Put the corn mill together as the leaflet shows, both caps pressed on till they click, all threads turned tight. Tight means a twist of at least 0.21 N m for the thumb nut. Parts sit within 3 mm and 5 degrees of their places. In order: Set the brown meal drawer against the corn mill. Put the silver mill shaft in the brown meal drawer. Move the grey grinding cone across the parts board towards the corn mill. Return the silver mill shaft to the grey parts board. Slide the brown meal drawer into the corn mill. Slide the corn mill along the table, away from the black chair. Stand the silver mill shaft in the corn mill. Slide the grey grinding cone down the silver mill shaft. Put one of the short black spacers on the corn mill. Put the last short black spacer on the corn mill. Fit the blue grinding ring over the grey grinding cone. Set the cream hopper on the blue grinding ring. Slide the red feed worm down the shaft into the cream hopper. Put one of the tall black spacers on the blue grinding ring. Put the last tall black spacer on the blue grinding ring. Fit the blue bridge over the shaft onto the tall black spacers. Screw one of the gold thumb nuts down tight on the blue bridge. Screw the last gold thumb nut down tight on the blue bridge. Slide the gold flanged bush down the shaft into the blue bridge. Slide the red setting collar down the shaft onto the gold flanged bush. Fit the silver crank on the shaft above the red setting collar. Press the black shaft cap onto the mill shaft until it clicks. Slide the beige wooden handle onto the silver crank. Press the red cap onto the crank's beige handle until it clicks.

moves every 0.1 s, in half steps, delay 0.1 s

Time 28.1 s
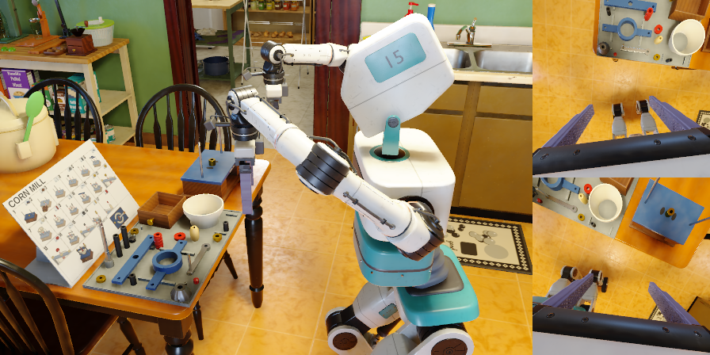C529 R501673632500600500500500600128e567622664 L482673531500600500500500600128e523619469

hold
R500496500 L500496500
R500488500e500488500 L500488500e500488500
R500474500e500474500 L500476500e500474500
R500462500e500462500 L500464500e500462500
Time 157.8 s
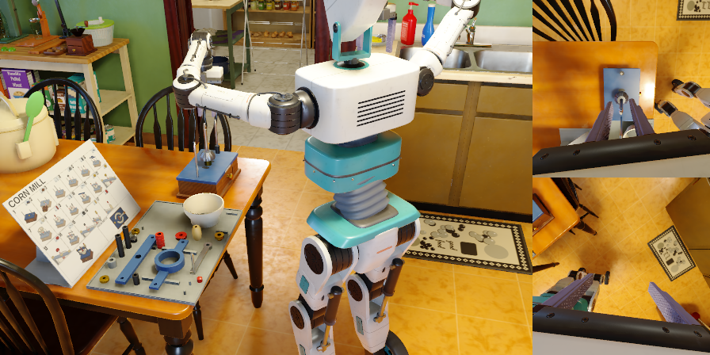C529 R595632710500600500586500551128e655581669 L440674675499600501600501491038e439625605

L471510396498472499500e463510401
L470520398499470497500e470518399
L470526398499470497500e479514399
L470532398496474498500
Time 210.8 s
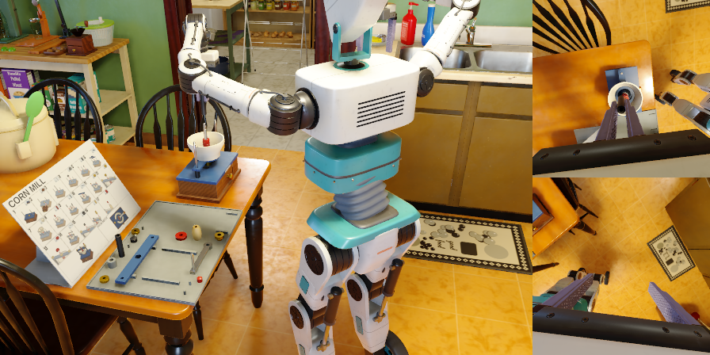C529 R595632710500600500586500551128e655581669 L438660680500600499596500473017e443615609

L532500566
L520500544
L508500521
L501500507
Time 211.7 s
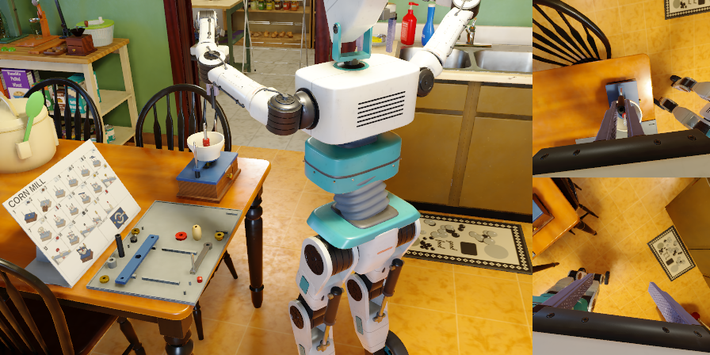C529 R595632710500600500586500551128e655581669 L446662695499600500596501472017e455614623

L500548500
L500536500
L500528500
L500534500
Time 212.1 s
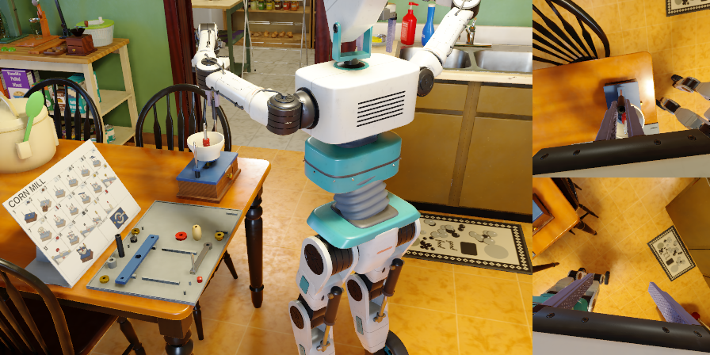C529 R595632710500600500586500551128e655581669 L445672695500600499596500472017e453619622

L500548500
L498560499
L498568499
L500570500
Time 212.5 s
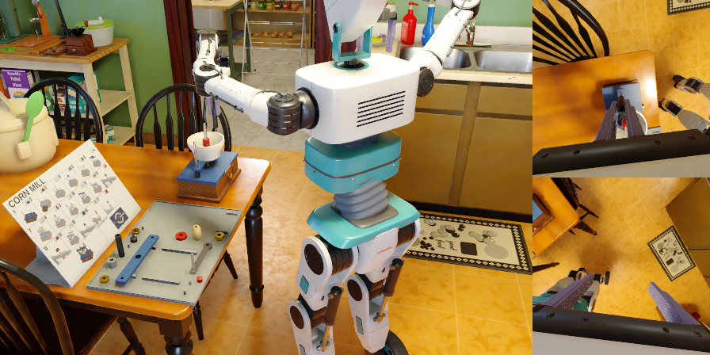C529 R595632710500600500586500551128e655581669 L445682695500600499596500472017e452624622

L500564500
L500548500e496520494
L500532500e498508499
L500514500
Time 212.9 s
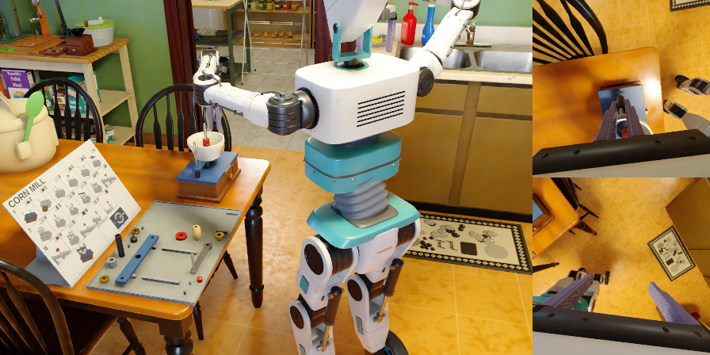C529 R595632710500600500586500551128e655581669 L445696695500600499596500472017e451631621

hold
L500500500
hold
L500500500500500500515
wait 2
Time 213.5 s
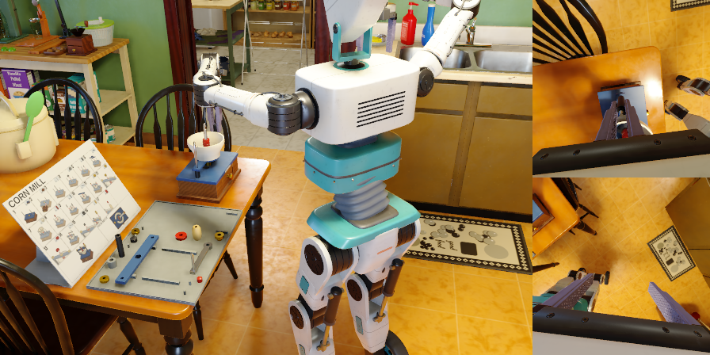C529 R595632710500600500586500551128e655581669 L445697695500600500596500472017e451631621

hold
hold
hold
L500476500
L501450498
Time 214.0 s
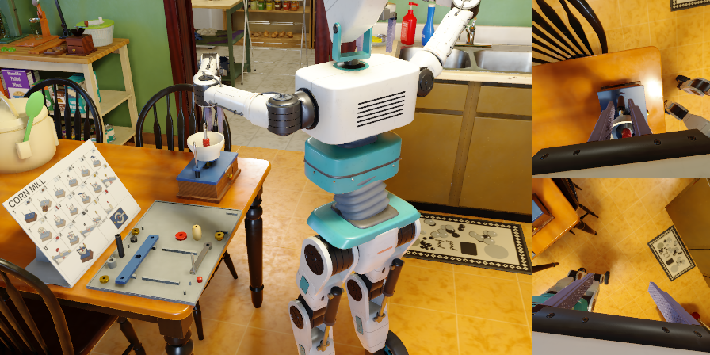C529 R595632710500600500586500551128e655581669 L445697695500600499596500472032e451631621

L498426495
L492418483500500500506
L479426458
L467444431
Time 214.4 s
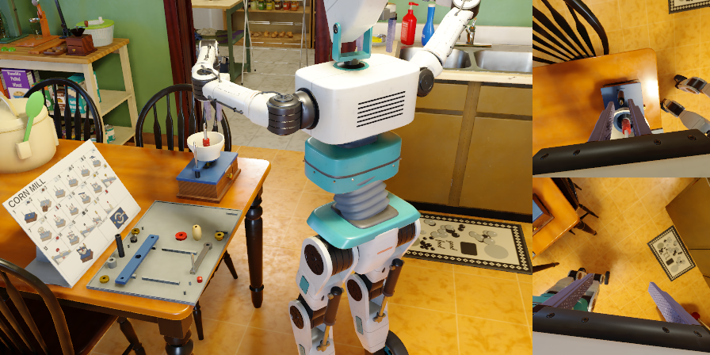C529 R595632710500600500586500551128e655581669 L445683694500600500596500472032e450625619

L455462413e443486421
L453476408e446490409
L455492404498498499500
L453504403
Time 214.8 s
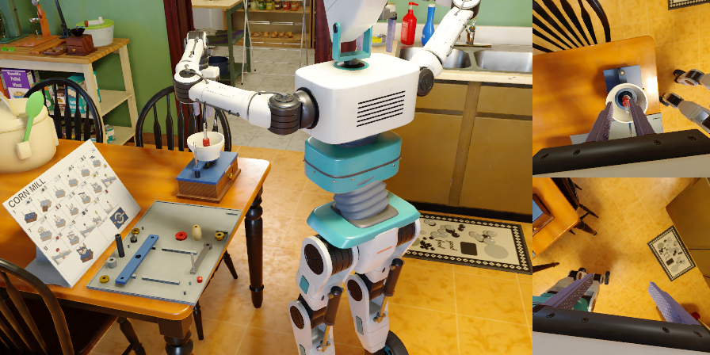C529 R595632710500600500586500551128e655581669 L436674676499600500596501472038e438621603

L452514405
L454522406
L454528406
L456532406
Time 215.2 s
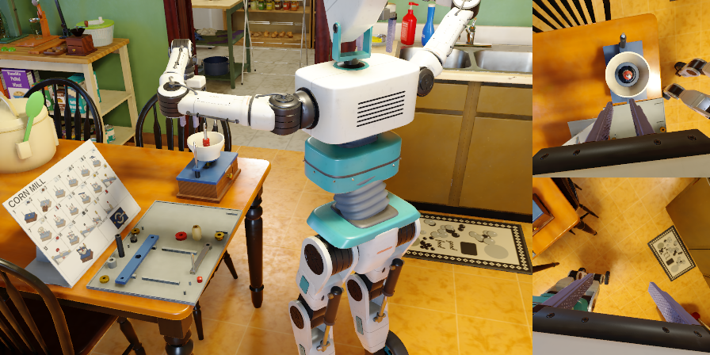C529 R595632710500600500586500551128e655581669 L427675658499600500596501473038e431624582

L455534408498498499500
L454536410e500508415
L456536411
L456538411
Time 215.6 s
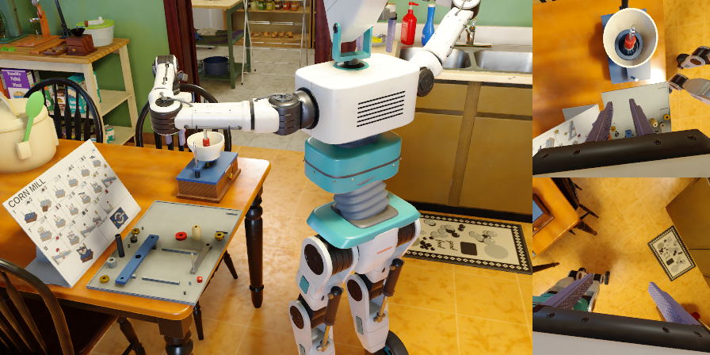C529 R595632710500600500586500551128e655581669 L416684635500600500597500474038e429627562

L457538409500498500500
L457538409
L456538411
L456538411
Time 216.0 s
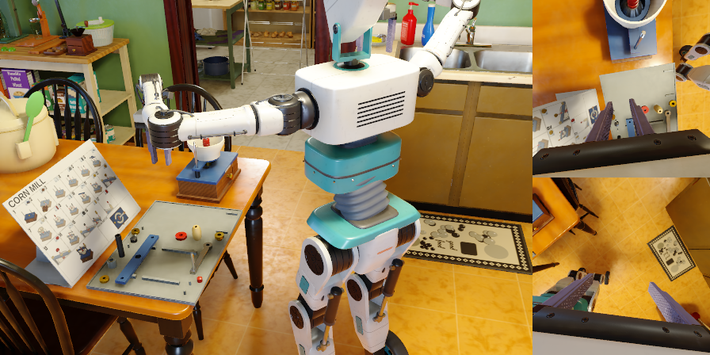C529 R595632710500600500586500551128e655581669 L407692616500600500597500475038e432630545

L456538411
L454538410
L454538410500498500500
L456538411
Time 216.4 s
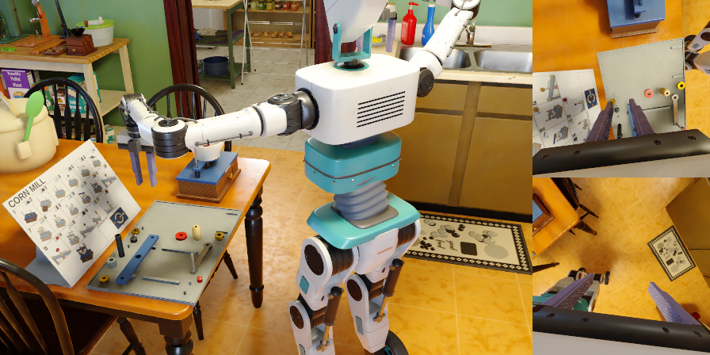C529 R595632710500600500586500551128e655581669 L397700596500600500597500475038e437630532

L456538411
L456538411
L459536414
L461534420
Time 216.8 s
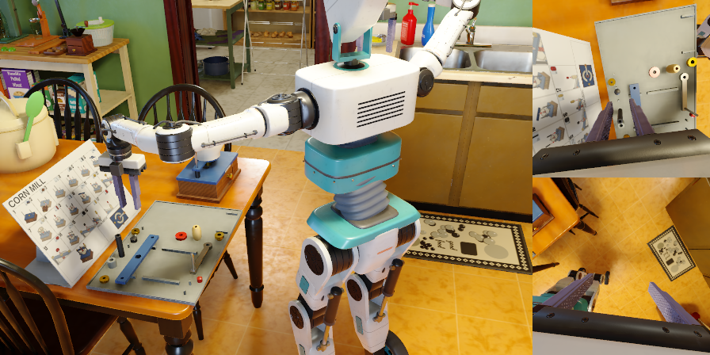C529 R595632710500600500586500551128e655581669 L389708579501600500597499475038e441629525

L468526438499498502500
L479518458
L489508480
hold
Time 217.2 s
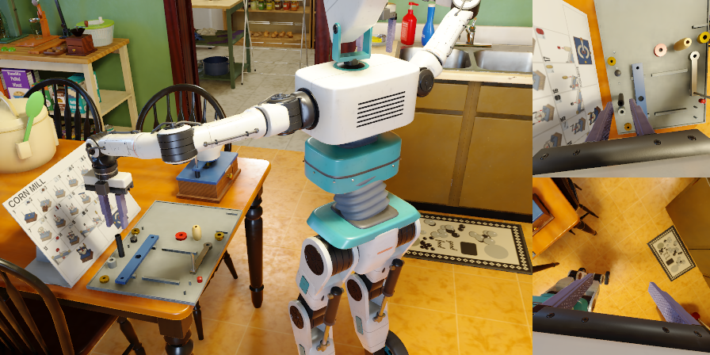C529 R595632710500600500586500551128e655581669 L381715562500600500597500476038e442629523

hold
hold
L500520500
L500540500
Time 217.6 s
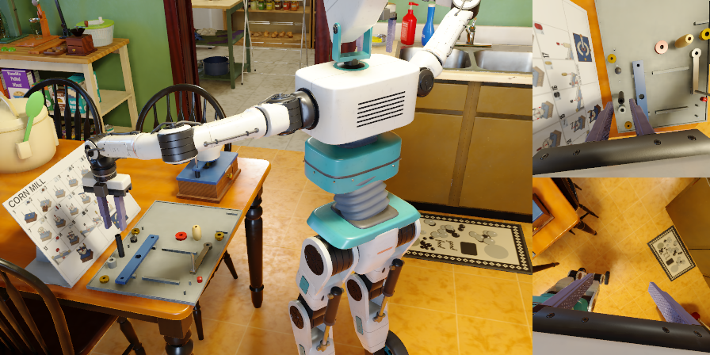C529 R595632710500600500586500551128e655581669 L381715562500600500597500476038e443629523

L500548500
L500546500
L500538500
L500526500
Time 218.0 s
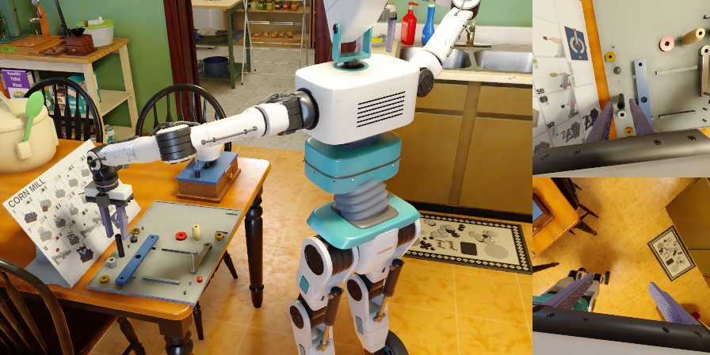C529 R595632710500600500586500551128e655581669 L381724562500600500597500476038e441630526

L502512501
hold
L500500500
L500500500500500500462
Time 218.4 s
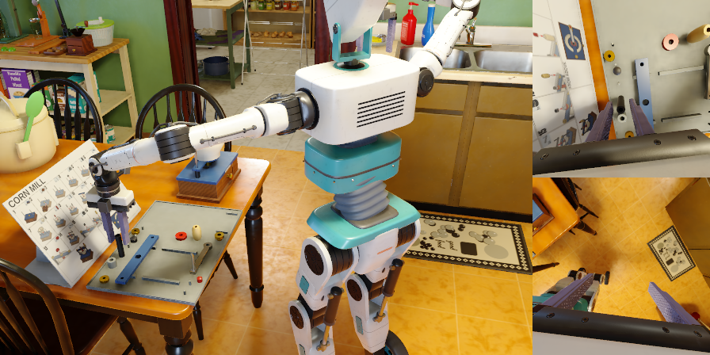C529 R595632710500600500586500551128e655581669 L381728562500600500597500476038e440630526

hold
L500500500
hold
hold
hold
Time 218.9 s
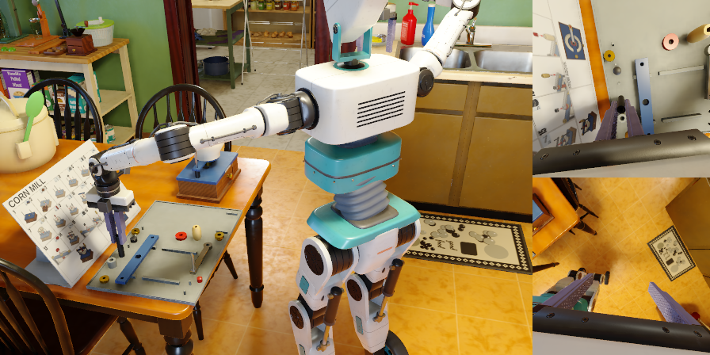C529 R595632710500600500586500551128e655581669 L381728562500600500597500476017e440630527

hold
hold
L499478502
L504454506
L515438526
